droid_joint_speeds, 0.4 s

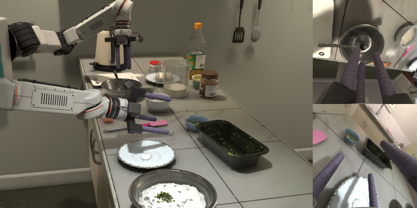R joints 98 16 68 97 -7 32 5, 691 218 99, 62 74 -27, 17 21 96, 103. L joints 125 118 84 122 -27 -140 -38, 334 548 127, 17 -17 -97, 97 -16 20, 38. Torso joints 651. Camera 1198 -783 578, -44 82 -36, 88 48 4

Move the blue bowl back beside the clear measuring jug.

[0.00, 0.00, 0.00, 0.01, -0.01, 0.01, 0.00, 0.11, 0.13, -0.59, -0.45, -0.18, -0.42, 0.48, 0.27, 0.13, 0.001]
